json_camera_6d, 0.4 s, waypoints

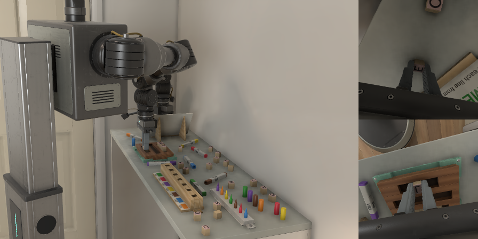R -141 110 1734, -2 97 25, -34 -25 91, 15. L -85 41 2065, -2 97 26, 71 19 -67, 19. Base. Camera 597, 3 -97 -26
{"right": {"position": [-0.141, 0.110, 1.734], "rotation": [-0.942, 0.064, -0.331, -0.336, -0.246, 0.909], "gripper": 0.015}, "left": {"position": [-0.085, 0.041, 2.065], "rotation": [0.700, -0.167, 0.694, 0.714, 0.194, -0.673], "gripper": 0.019}, "base": [0.000, 0.000, 0.000]}

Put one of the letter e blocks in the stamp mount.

{"right": {"position": [-0.140, 0.110, 1.735], "rotation": [-0.941, 0.063, -0.331, -0.336, -0.246, 0.909], "gripper": 0.026}, "left": {"position": [-0.085, 0.041, 2.065], "rotation": [0.700, -0.168, 0.694, 0.713, 0.194, -0.673], "gripper": 0.008}, "base": [0.000, 0.000, 0.000]}
